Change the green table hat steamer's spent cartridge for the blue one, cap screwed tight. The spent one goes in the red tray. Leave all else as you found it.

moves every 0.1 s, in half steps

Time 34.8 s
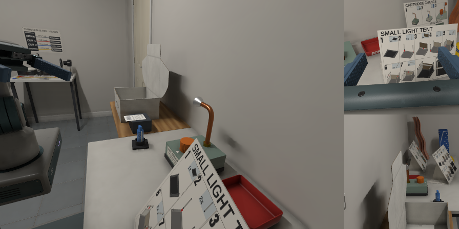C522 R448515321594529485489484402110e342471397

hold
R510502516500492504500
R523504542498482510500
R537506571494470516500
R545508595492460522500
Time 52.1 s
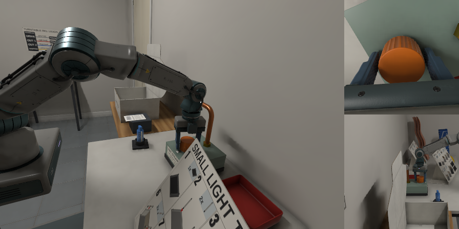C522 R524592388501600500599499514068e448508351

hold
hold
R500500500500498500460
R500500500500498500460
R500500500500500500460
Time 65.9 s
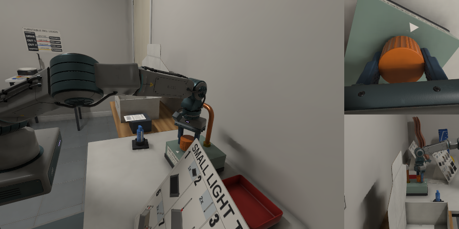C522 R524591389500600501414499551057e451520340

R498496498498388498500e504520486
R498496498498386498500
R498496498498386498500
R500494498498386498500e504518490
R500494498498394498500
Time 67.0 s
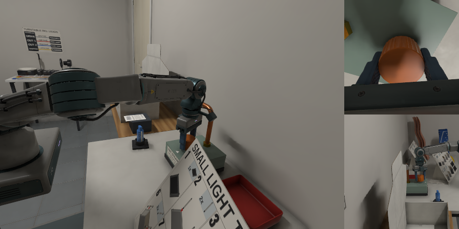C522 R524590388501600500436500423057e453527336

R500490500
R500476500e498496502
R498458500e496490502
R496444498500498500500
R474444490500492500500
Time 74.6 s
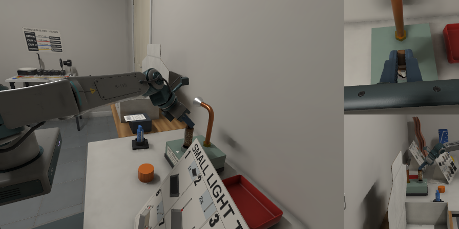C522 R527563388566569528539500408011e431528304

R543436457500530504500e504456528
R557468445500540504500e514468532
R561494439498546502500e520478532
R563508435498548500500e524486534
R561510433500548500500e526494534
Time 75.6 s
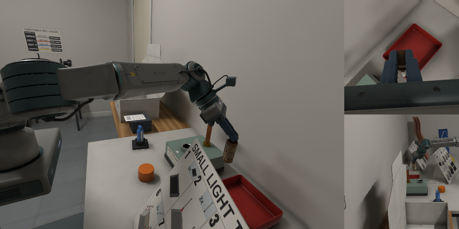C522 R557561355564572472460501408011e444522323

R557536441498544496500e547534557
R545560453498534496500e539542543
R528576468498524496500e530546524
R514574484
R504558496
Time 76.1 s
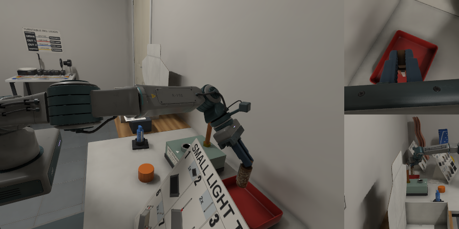C522 R566578346557570457440501420011e453532332

R500530498
R498510500500502500500
hold
R500500502500500500500
R500504500
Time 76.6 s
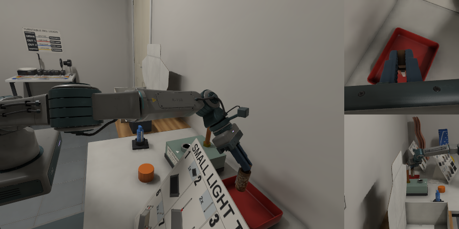C522 R566580346557570457440501420011e453533332

R500526500
R500550500e504526494
R500556500e506532494
R500546500
R500530500
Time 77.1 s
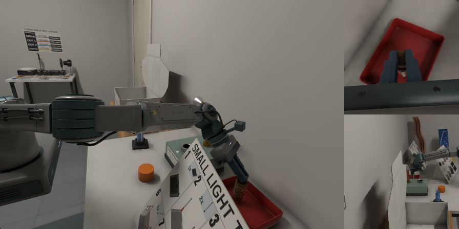C522 R566592346557570457440501420011e454539331

R500518500
R500510500
hold
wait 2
R498502500
R498506500
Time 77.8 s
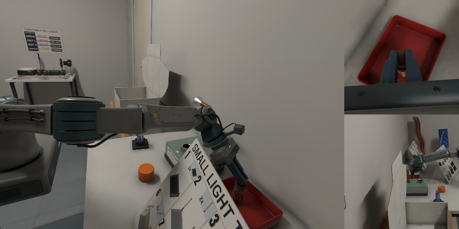C522 R566594346557570457440501420011e455540331

R500508500
R500500500
hold
hold
hold
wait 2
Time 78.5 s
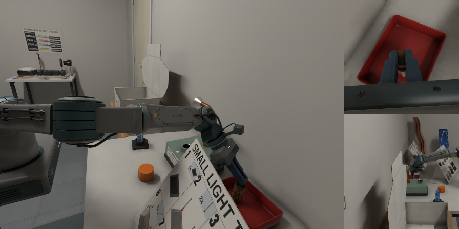C522 R566594346557570457440501420011e455540331

R500500500500500500523
hold
hold
hold
R500486500
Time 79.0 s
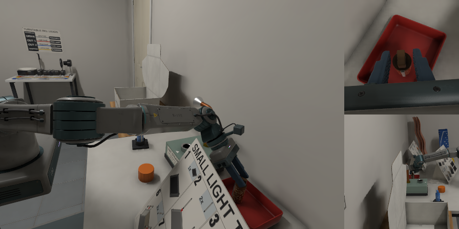C522 R566594346557570457440501420034e455540331

R500460500
R500430500
R498404502504502500500e494460508
R484402512508506502500e490458506
R458422533512508506500e484456500
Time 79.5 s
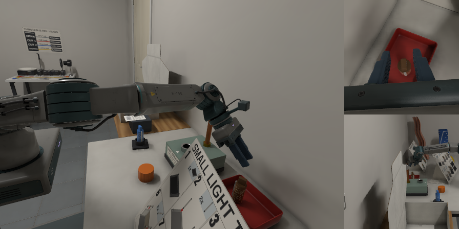C522 R564573348556572459438503422034e453531333

R433450555512506508500e480456492
R419480569512506508500e478464486
R411498575512506510500e478470486
R407504577512506510500e484474492
R405506577512506510500e486478494
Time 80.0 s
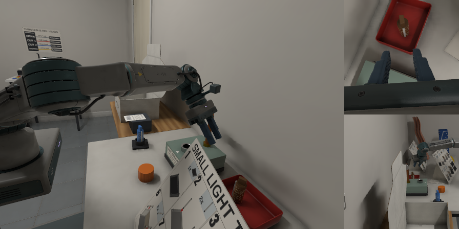C522 R542569367548580464434507426034e447521330

R405506577512506512500e490482498
R407506577514506514500e494486502
R407504579514506514500e496488506
R405504579514506514500e498490508
R405506579516506516500e502492512
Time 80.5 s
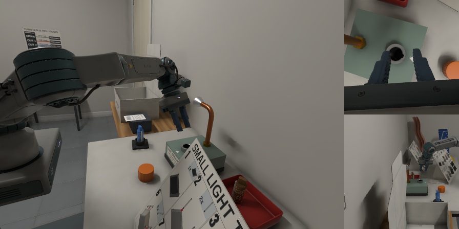C522 R517570387537589473429508430034e445517330

R405506579516506518500e506496514
R405506579516506518500e508498516
R405504581516506520500e510502518
R405504581518506520500e512504522
R403504581518506522500e514506522
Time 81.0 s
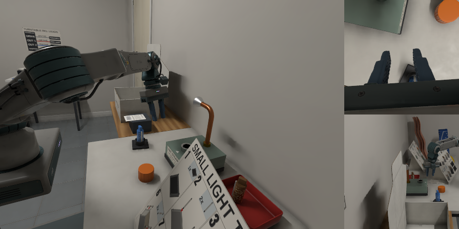C522 R492570408521597485425506435034e447516334

R403504581518506522500e516508524
R409514575518506522500e518516524
R421536565516506522500e520528516
R443550549516506520500e522538510
R468554528512504516500e518540500
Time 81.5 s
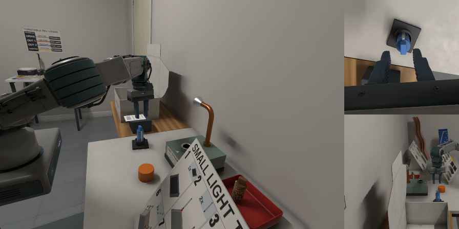C522 R473578424503600498421501439034e452521339

R486544510508502510500e512532494
Re506518496
R500506502
hold
hold
R498524502500508500500
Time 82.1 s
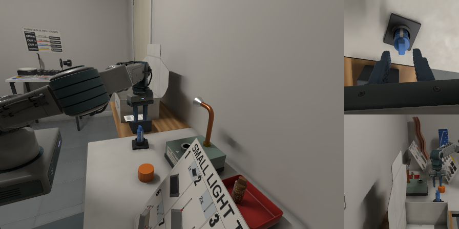C522 R472582425500600500421500439034e453526339

R496546504500512498500
R496552506500510498500
R498542502e508522502
R500524500
R500508500
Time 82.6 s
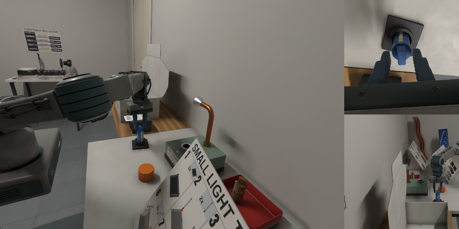C522 R471592425500600500417500445034e455530339

R500500500500500500500
hold
R500500500500500500466
hold
hold
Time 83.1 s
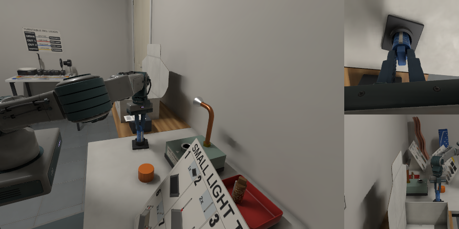C522 R471592426500600500417500445011e455530339

hold
R500496500
R500478500
R500456500500504500500
R500432500500516500500e488464504
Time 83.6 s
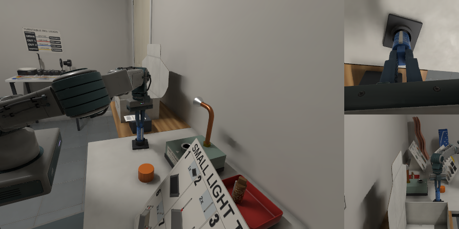C522 R471586425500600500415500447011e454527339

R500418500500534500500e484454506
R502408498500554500500e476442506
R508408494500568500500e470436506
R524424484500574500500e470446502
R542448473500576500500e474458496
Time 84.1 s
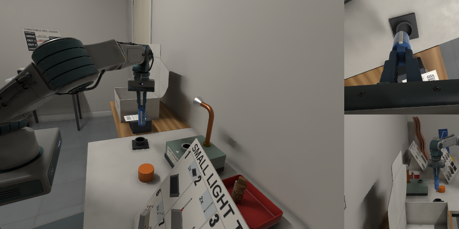C522 R475564423500600500400500499011e447513340

R561472459500576500500e480474490
R573488449500576500500e484484488
R583498441500574500500e490494488
R591498437500574498500e496498494
R597498433500568498500e502502498
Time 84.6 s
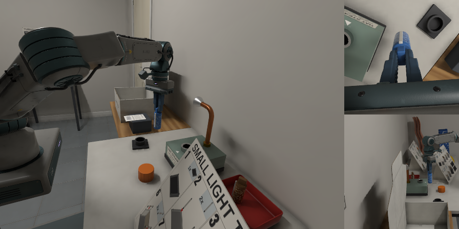C522 R496562409499600500422499563011e444509338

R599500431500562498500e508508504
R601500431500552498500e514516510
R597500431498542498500e520522516
R587504439498534498500
R571512451500526500500
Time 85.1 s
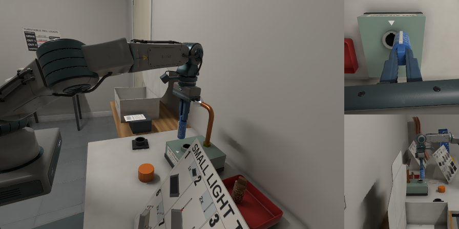C522 R520563391500600500455500589011e448513341

R544526471500516500500
R522534486
R506524498
hold
hold
R500500500
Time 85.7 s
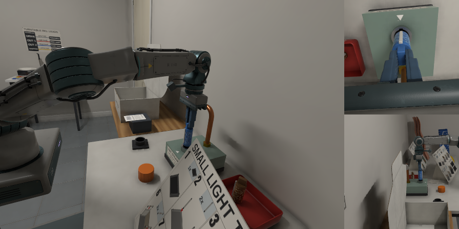C522 R524568388500600500459500591011e450517342

R500502500
R500506500
R502512502
R502516500
R500516500
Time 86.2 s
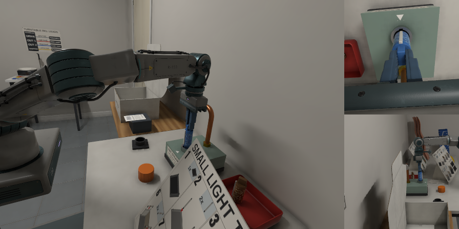C522 R525570388499600500459500591011e451518342

R498516500
R500518500e504512492
R500528500e504518490
R500538500e504518490
R500544500e504518490
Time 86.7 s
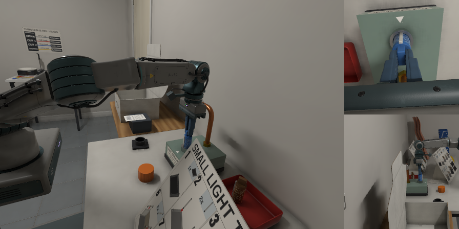C522 R525577388500600500459500591011e452521340

R500544500e504518490
R500544500e504520490
R500540500
R500532500
R500522500
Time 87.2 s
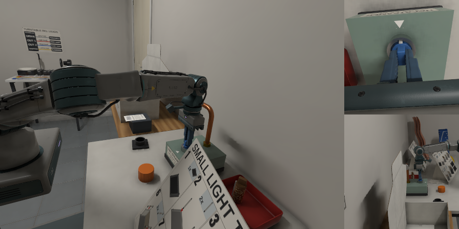C522 R525588388499600500459500591011e453526338

R500510500
hold
hold
R500500500
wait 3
R500500500500500500540
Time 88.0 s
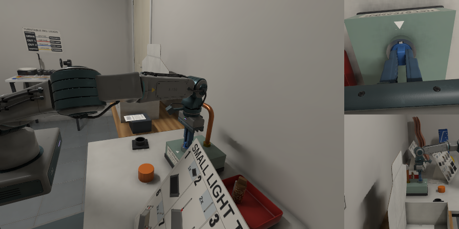C522 R525589388500600500459500591011e453526338

R500500500500500500540
R500500500500500500540
R500500500500500500523
hold
hold
R500490500
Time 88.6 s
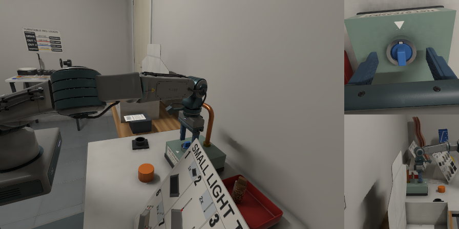C522 R525589388500600500459500591074e453526338

R500468500
R488448496500492500500
R460446483500476500500
R432458469500458500500e455466437
R411478459500446500500e445476417
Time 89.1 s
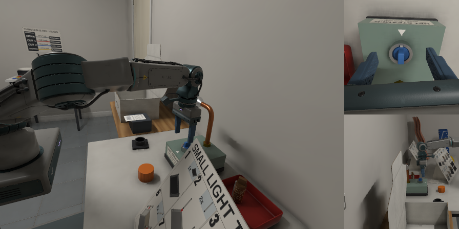C522 R517578385500600500444500583074e447519332

R401496455500440500500e439484411
R397506455500436502500e437492413
R401516455500436502500e439502419
R411540459500434502500e449518427
R428564467500438502500e465536440
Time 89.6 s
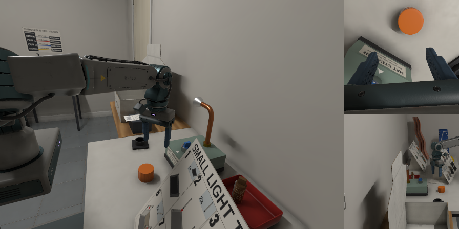C522 R492581374501600500408501540074e431518310

R454580479500450502500e487548458
R476580492500464502500e500546474
R490566498500478502500e508538488
R498546500500488502500
R500522500500494500500
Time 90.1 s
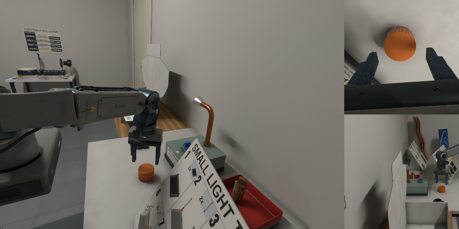C522 R486599371500600500401500511074e431528303

hold
hold
R500500500
R502508500
R502526500
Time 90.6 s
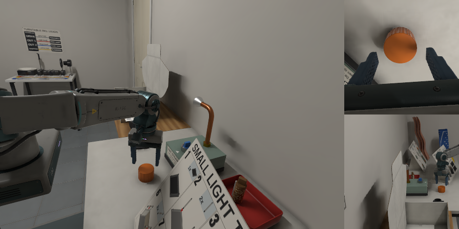C522 R486600371500600500400500510074e431528303

R504544500
R502554498e512532498
R502552500
R500544500
R500530500
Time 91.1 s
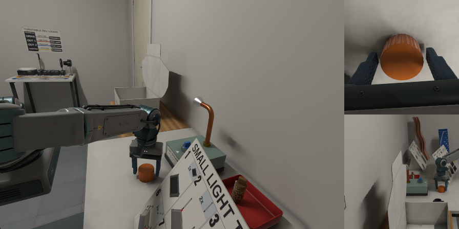C522 R486613371500600500400500510074e433535303

R500514500
hold
R500500500
hold
R500500500500500500460
R500500500500500500460
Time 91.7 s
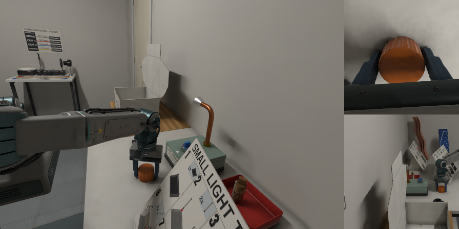C522 R486615371500600500400500510057e434536303

R500500500500500500460
R500500500500500500490
R500490500500498500490
R500468500500492500490e494490498
R500440500500484500500e490480498
R500416500500478502500
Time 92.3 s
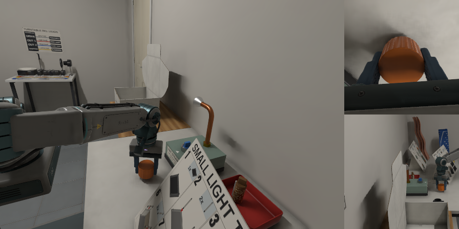C522 R486608371500600500400500504057e433533303

R502402502500472502500
R510396506500466500500e492460510
R524402512500462500500e506472520
R550418523500454502500e529484538
R572440533500450502500e549498555
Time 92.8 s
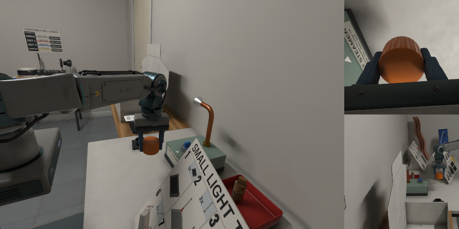C522 R492583373500600500404500471057e433524308

R589466541500450500500e561512565
R595486543500450498500e565520573
R597496545500452498500e563522579
R591500541500458498500e555522579
R580504535500464498500e545522571
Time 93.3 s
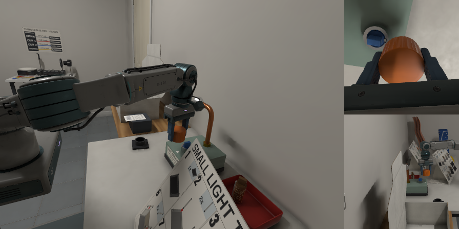C522 R515578384499600501425499433057e449529327

R560510527500472498500e533520556
R538522517500484498500
R518526508500492498500
R506516502
hold
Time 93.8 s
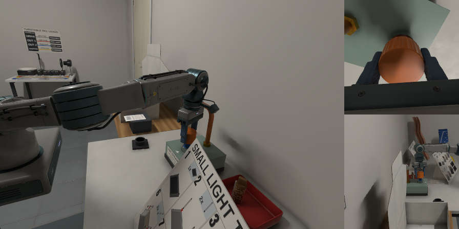C522 R524583388499600501436500423057e455533336

hold
R500516498
R500530498498500498500
R500534498
R500528500
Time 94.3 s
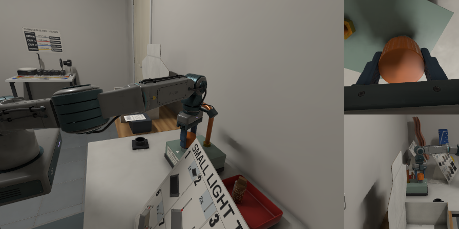C522 R524588388500600500436500423057e455535335

R500522500
R500514500502504500500
R500512500500520500500e502508498
R500512500498540500500e502508500
R500508500498568500500e500498502
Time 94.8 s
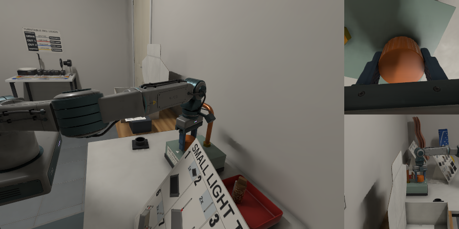C522 R524591388500600500426500433057e455536334

R500504500500592500500e498492502
R500504500500604500500
R500504500502606500500e498486502
R500504500502606500500e498490500
R500504500500606498500
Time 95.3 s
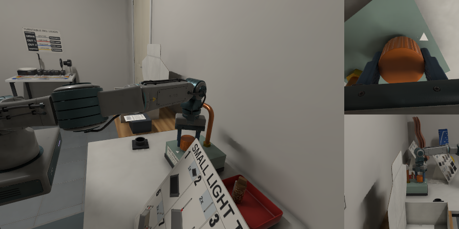C522 R524591388500600500401500516057e454533335

R500504500500606498500e496490500
R500504500500606498500
R500504500500606498500e496490500
R500504500500606498500
R500504500500606498500
